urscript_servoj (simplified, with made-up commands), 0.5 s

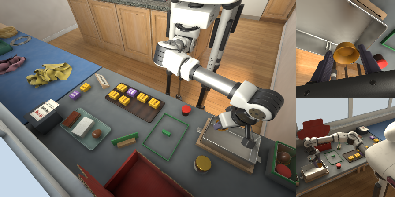R joints -3 111 -95 76 -59 105 37, 636 354 944, -21 -20 -96, 67 -74 1, 50. Torso joints 536. Base. Camera 1029 302 1470, -51 -41 -75, -56 82 -7
servoj([-0.0533, 1.9301, -1.6523, 1.3217, -1.0354, 1.8241, 0.6459])
rq_move(139)
set_torso([0.536])
set_base([0.000, 0.000, 0.0000])

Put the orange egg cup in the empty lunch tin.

servoj([-0.0057, 1.8869, -1.6769, 1.4341, -1.0657, 1.7441, 0.6901])
rq_move(146)
